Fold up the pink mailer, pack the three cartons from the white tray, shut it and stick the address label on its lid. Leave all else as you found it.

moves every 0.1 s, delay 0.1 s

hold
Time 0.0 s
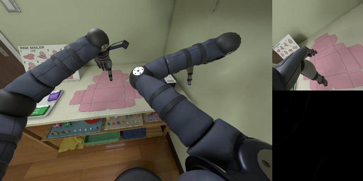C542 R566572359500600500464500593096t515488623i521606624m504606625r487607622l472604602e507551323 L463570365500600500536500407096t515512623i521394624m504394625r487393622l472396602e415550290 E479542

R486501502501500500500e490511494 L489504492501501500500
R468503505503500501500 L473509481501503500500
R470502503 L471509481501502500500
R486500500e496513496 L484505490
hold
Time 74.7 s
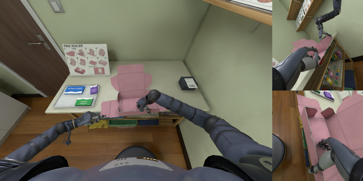C552 R516660329521596482427528562086t515494625i521595625m504596625r488591622l473591608e594610284 L434665311556577531432564463000t532427602i528391622m505461569r491463560l478462555e378599229 E500552

Lt487561510m499437539r497432552l493453550
Lt489539496m499451514r498436523l492430527
Lt494517496m500475501l496449503
Lm500491499r500488498l499477493
Ll500492496
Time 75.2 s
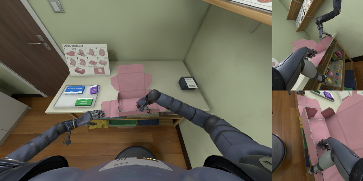C552 R516660329521596482427528562086t515494625i521595625m504596625r488591622l473591608e594610284 L434665311556577531432564463096t516509624i522396625m504397626r487397622l472403606e378599229 E500552

Lt500499501i499502501m500501500r500501500l500499499
L502508495503497496500t500491501i499510501m500510500r500511500l500507503e512514488
L505518487507493491500t500492502i500507501m500501500r500507500l500504502e531532473
L507524481508490488500t500487503i500505501m500503500r500506500l500503502e544540467
L508525480509490488500t500498500i500501499m500505500r500503500l500502501e550539472
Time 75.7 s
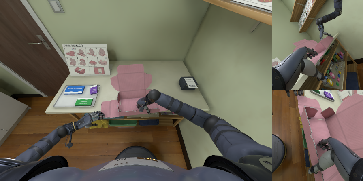C552 R516660329521596482427528562086t515494625i521595625m504596625r488591622l473591608e594610284 L435669309559571537439570464089t515506624i521404626m504400625r487402622l472402605e385605223 E500552

L508525482509491488500i500502499m500505500l501500500e550535482
L508524486508491489500m500505500l500501501e546529493
L507519500505494492500t500500499e537524507
L506513518502497496500t500489501i500506501m500504500l500502501e528520520
L504503525t500498500i500500501m500501500e518513518
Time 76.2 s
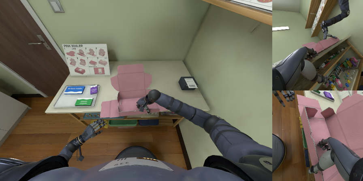C552 R516660329521596482427528562087t515494625i521595625m504596625r488591622l473591608e594610284 L439680302564551557461586467082t515503624i521406625m504405625r487405622l472404607e409623216 E500552

L502492521i500499500m500499500e508505508
L501480515499501501500m500499500e497498498
L501471512499502501500e489493491
L501468515499504502500i500499500e484492495
L502468520498506503500e480491505
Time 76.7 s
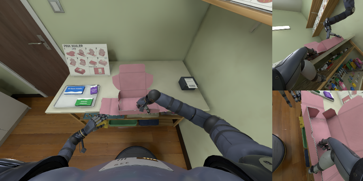C552 R517660329521596482427528563087t515494625i520596625m504596625r488591622l473591608e594610284 L440674312565551556461586467079t515500624i521406626m504406625r488406622l472404607e412625219 E500552

L504467521495508506500r500498499
L507465517493510510500
L510466514493511512500m499498500
L512469514493510512500
L514472515493510512500m499496500e466476527
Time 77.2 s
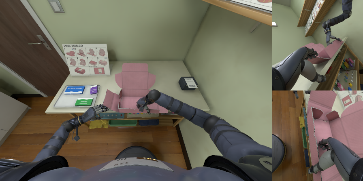C552 R517660329521596482427528563087t516494625i520597625m504596625r488591622l473591608e594610284 L444657321564566540444576467079t515501624i521405626m504408625r487405621l472404607e397617224 E500552

L515475515493510513500r500501500
L516477515493510514500
L517479515494510514500t500498500i500501500m500500499r500503501l500501501
L515482515495509513500t500495500i500504500m500504500r500506501l500504502
L512485515496509512500m500505500r500505500
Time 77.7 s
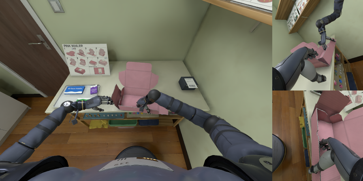C552 R517660329521596482427528563087t515494625i520597625m504596625r488591622l473591608e594610284 L452644328550584519421554472079t515500624i521406626m504407625r487407621l472405607e382604242 E500552

L511491513498508505500t500496500i500504500m500504500l500503501
L512499510500506497500t500499500i500499500m499500500l500502501
L515504507502505491500t500492500i500503500m499502500
L517506507502505489500t500484500i500508500m499504500r500503500l500501500
Rt500494499i501508500m500510501r500516500l499513494 L517507508502504489500t501474497i500514500m499508499r500503500l500504500
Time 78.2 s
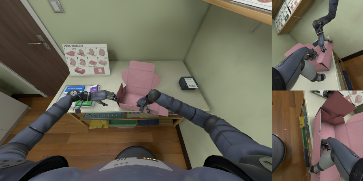C552 R517660329521596482427528562087t515494625i520597625m504596625r488591622l473591608e594610284 L458641333549587510415550482068t515494624i521410626m505412625r487413621l472411609e386605255 E500552

Ri501509499m500510500 L516508508502504490500t502466492i500520498m499513498
L515509507501502492500t499510500i500499499m499501500
L515509506501501494500t499516503i500498500m499502501r500505501l500504500
Rt500502501i500499500m501503500r500498500l500498501 L514508505500500497500t499525503i500489501m499492502r500497501l500498500
Rt500499500i500503499m502508500r500500499l500501500 L514506505499500501500t500506500i500499500m499497501r501502501l500501500
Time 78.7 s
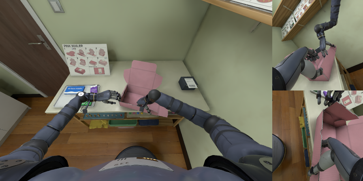C552 R517660329521596483427528563096t515489623i521603625m503599625r488607622l472604602e594610284 L467644337564576510424565489043t515480624i521422625m505422624r487418621l472416609e396614259 E500552

Rm502510500r500501500 L514506505499500505500t500502500i500499500m499495501r501499500
Rm503511500 L513505505499500508500m499495501r501500500
Rm503511500 L511506503498500512500m498493501
Rm503512500 L510506502497500516500m498491501r501498501e492487515
Rm504512499 L507504501497500513500m498490501
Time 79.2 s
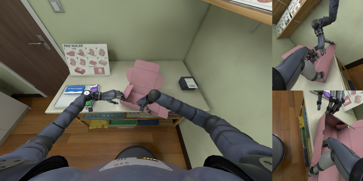C552 R517660329521596483427527563096t515488623i521605625m502602625r488607622l472603603e595610284 L473647339555583509418556488050t515487624i521419625m505424625r487420621l472417609e398614263 E500552

Rm504512499 L504503501m498489501
Rm504512498 Lm498488500r502499502
Rm504512498 Lr502499502
Lm497487500
Lm497487500
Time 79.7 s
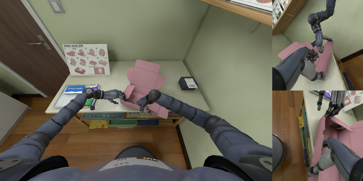C552 R517660330521596483427527563096t515488623i521605624m504605626r488607622l472603603e595610284 L473647340546589508412547487051t515487624i521419625m505423625r487418621l472417609e396611266 E500552

Rm503511498 Lm497486500
Lm496486500
Lm496485500r502500503
hold
L501497500m496485499r503501503
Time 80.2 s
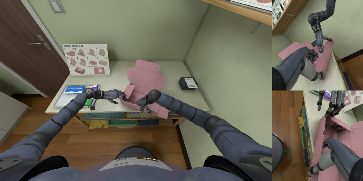C552 R517660329521596483427527563096t515488623i521605624m505607625r488607622l472603603e595610284 L473647340546589508412547487051t515487624i521419625m505422626r487417621l472417609e396611266 E500552

Rm502509499 L497490501r503502502
L492485503m496486498r503503502
L488484505m496486498
Rm501509499 L484486507m496487499r504504501
Rm501507499 L479488510
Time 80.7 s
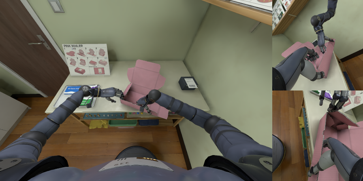C552 R517660329521596483427527563096t515488623i521605624m505609625r488607622l472603603e595610284 L469642341545589507412546486054t515487624i521419625m503416625r488418623l472417609e393608266 E500552

Rm501505500 L474494512m499497500r499500499
Rm501503500 L473497513m499500501r498499498
L473501512m500502501
Rt499500500m501502500 L473503512m500504501r499499499
Rm501501501 L472501512m501505500
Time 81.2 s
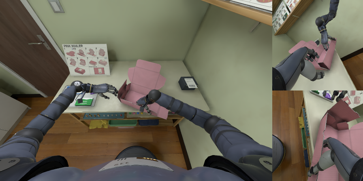C552 R517660329521596483427526563096t516488623i521605624m504610625r488607622l472603603e595610284 L456639346546589507412546487057t515487624i521419625m501410625r488419622l472417609e391605268 E500552

L472495512t500504500i500496500m503503500r499496500l500497500
R501493498m501500501 L484488513500501503500t500512500i500488500m503493500r500488500l501491499
R501476498m501500501 L502480514500503506500t500517500i500484500m502487500r500483500l501487497
R501462501499500499500m500497500 L525481514499506510500i500488500e508487528
R502459500499502500500t500499500i500502499m499498499r500501499l500502498 L544487515499509513500l499494497e518487537
